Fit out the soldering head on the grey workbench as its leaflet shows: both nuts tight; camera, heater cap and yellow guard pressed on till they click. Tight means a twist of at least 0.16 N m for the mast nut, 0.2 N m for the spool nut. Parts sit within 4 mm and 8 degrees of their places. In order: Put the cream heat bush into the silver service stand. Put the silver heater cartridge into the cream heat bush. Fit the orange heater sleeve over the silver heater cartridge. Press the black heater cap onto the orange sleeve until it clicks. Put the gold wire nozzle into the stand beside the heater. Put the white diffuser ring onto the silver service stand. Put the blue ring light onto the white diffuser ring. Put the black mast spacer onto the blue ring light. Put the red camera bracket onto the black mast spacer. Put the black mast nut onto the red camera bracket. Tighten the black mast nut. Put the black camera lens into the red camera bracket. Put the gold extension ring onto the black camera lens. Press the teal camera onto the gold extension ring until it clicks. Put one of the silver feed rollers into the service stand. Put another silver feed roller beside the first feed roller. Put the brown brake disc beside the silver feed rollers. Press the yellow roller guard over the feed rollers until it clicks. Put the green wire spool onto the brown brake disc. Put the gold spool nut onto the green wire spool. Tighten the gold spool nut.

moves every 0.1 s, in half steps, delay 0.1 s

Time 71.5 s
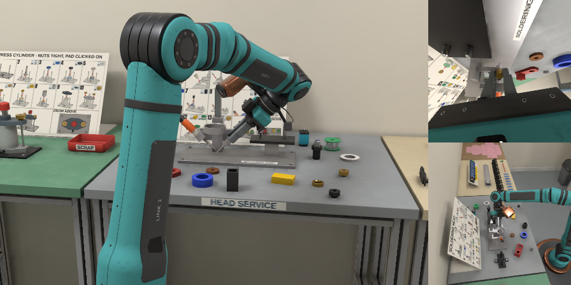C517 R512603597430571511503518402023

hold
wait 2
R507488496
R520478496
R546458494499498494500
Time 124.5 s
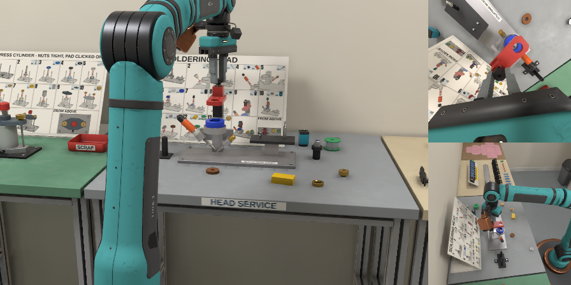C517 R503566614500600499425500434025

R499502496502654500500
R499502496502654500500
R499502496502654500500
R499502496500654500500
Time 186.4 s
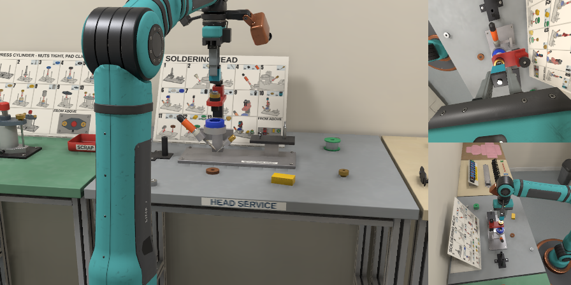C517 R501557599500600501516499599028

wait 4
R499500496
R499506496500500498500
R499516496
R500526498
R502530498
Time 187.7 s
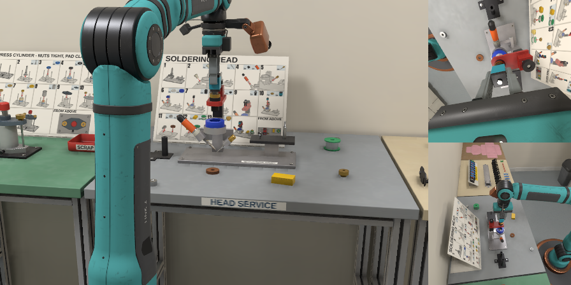C517 R501564599501600501515499599028

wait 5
R502500498
hold
hold
R502506498
R502510498
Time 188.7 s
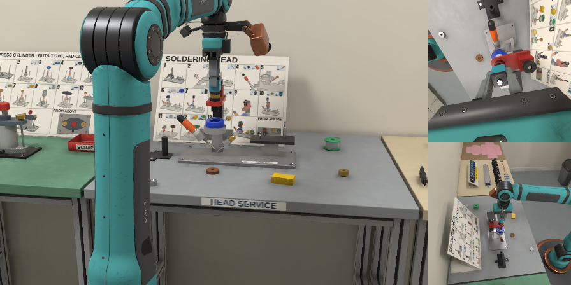C517 R501565599501600501515499599028

R500516498
R500520498
R500520498
hold
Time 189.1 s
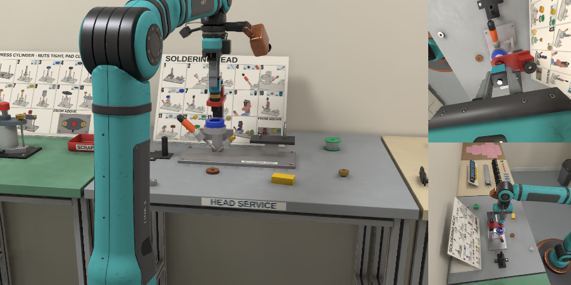C517 R501565599501600502515498599028

hold
R502504498
R502492498
R502488498
hold
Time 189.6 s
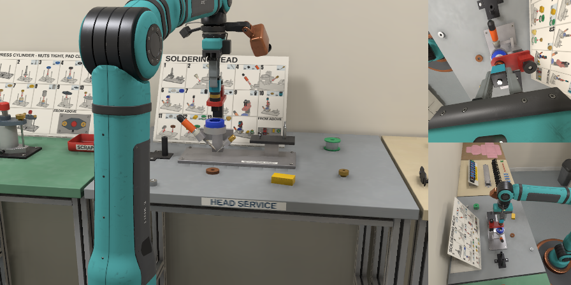C517 R501565599501600501515499599028

R499488496
hold
hold
hold
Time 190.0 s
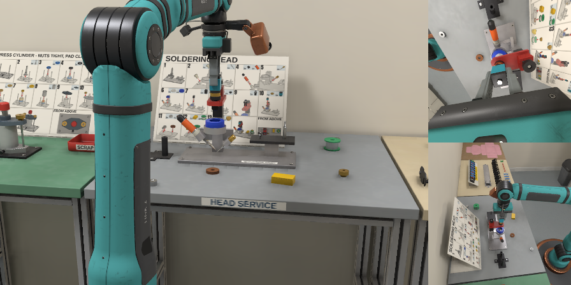C517 R501564599501600501516499599028

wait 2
R500500498
R500504498
R500506498
R500506498
hold
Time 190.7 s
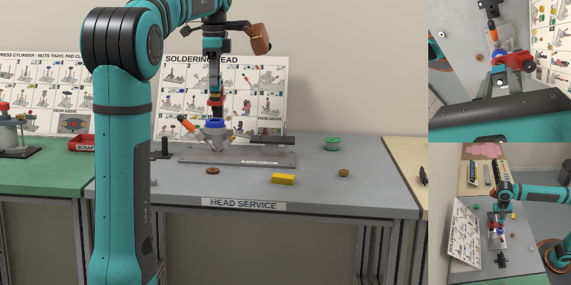C517 R501565599501600501515499599028

hold
R501500496500500500510
R501500496500500500507
hold
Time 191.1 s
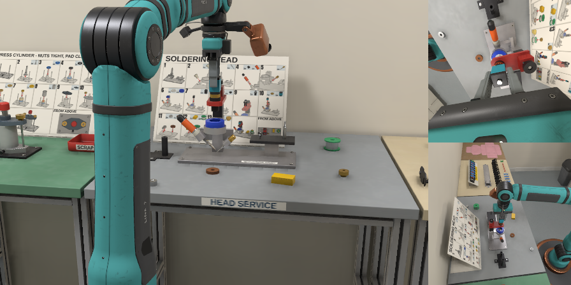C517 R501565599501600501516499599038

hold
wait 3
R500486498
R500472498
R500446498
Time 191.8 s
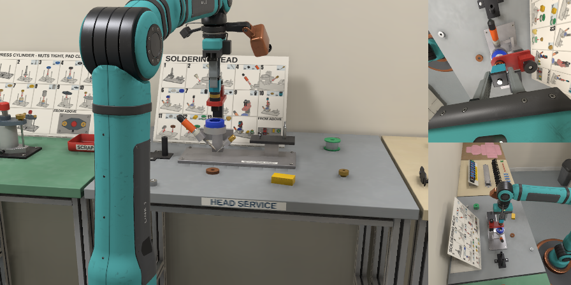C517 R501565598501600501516499599035

R499426494
R491418486500496500500
R481422469500492500500
R463440445500486500500
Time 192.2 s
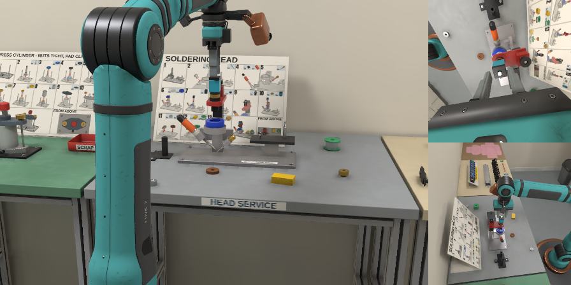C517 R501554598501600501515499599035

R445464420500484500500
R433496402500480500500
R425528396498480500500
R426558398498478500500
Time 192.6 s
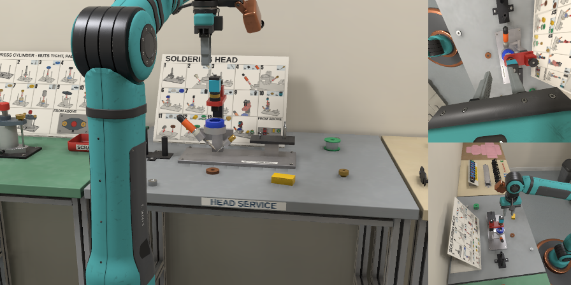C517 R492550586502600501506499600035

R429578403498478500500
R432592409498478502500
R434598415500476502500
R434602418500476502500
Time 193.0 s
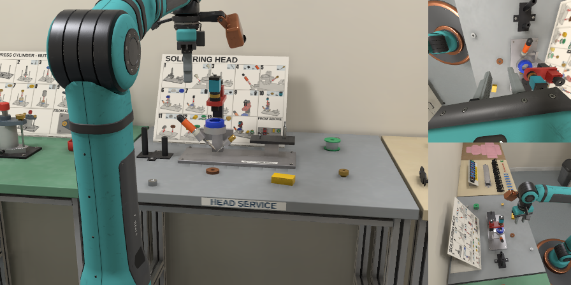C517 R481561572501600500494500600035

R434604418500476500500
R437606420498478500500
R438608424498478500500
R441610429498476502500
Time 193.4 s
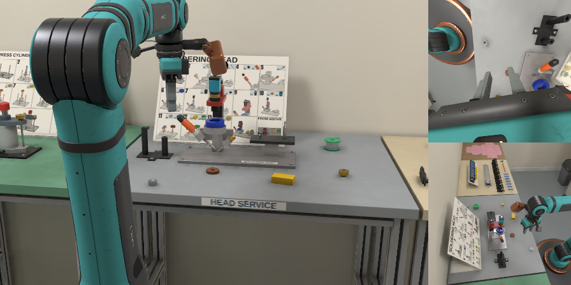C517 R473576561501600500483500599035

R446612434500476502500
R458604448500478502500
R469594462500484500500
R481572478500490500500
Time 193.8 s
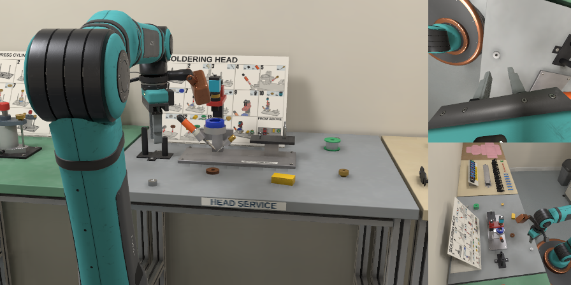C517 R464593551500600500471500596035

R489550488
R494528493
hold
hold
